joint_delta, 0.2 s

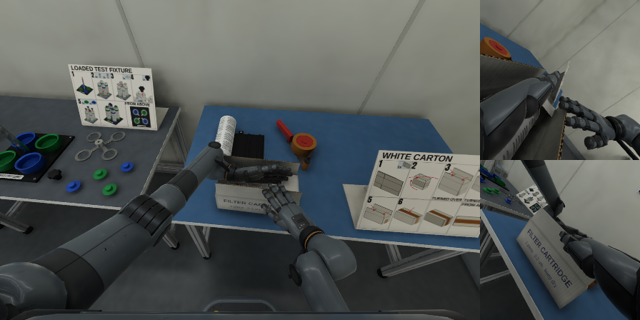R joints -40 13 -28 129 1 -30 -7, 378 -123 890, 34 13 -93, 86 37 37, 30, tips 58 103 74, 33 142 97, 6 156 98, -22 146 95. L joints 41 2 -23 36 111 -88 -19, 457 -96 934, -83 -55 -2, -55 83 -1, 28, tips 58 -103 74, 33 -143 96, 6 -153 102, -22 -144 98. Torso joints 769. Base. Head 0 52. Camera 120 2 1518, 62 0 -78, 0 -100 0

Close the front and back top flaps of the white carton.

R545496515475519459506496t500500500i500500500m500490511r501495505 L510494504471500499498501i500500500m500500500r500501501 T498 B500500500 E500501
